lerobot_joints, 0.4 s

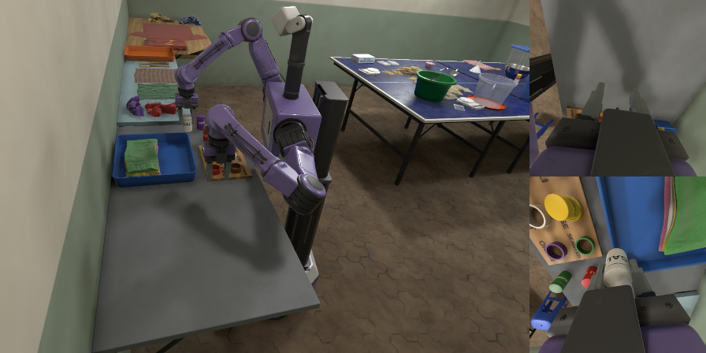R joints 157 10 19 109 -3 -62 -58, 471 -169 947, 1 0 -100, 98 19 0, 42. L joints 153 91 52 135 54 140 -87, 330 328 992, 0 0 -100, 98 18 0, 47. Torso joints 664. Base. Camera 349 1236 1632, -16 -81 -57, -99 11 11
{"right_j1.pos": 156.8, "right_j2.pos": 9.7, "right_j3.pos": 18.9, "right_j4.pos": 108.6, "right_j5.pos": -3.5, "right_j6.pos": -62.4, "right_j7.pos": -57.5, "right_grip.pos": 45, "left_j1.pos": 153.4, "left_j2.pos": 91.4, "left_j3.pos": 51.9, "left_j4.pos": 134.6, "left_j5.pos": 53.7, "left_j6.pos": 139.7, "left_j7.pos": -86.5, "left_grip.pos": 50, "t1.pos": 663.9, "forward.pos": 0.0, "left.pos": 0.0, "turn_left.pos": 0.0}

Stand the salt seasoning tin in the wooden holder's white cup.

{"right_j1.pos": 164.2, "right_j2.pos": 5.4, "right_j3.pos": 26.8, "right_j4.pos": 119.7, "right_j5.pos": -0.1, "right_j6.pos": -57.9, "right_j7.pos": -50.4, "right_grip.pos": 39, "left_j1.pos": 153.4, "left_j2.pos": 91.4, "left_j3.pos": 51.9, "left_j4.pos": 134.7, "left_j5.pos": 53.7, "left_j6.pos": 139.6, "left_j7.pos": -86.5, "left_grip.pos": 50, "t1.pos": 663.9, "forward.pos": 0.0, "left.pos": 0.0, "turn_left.pos": 0.0}
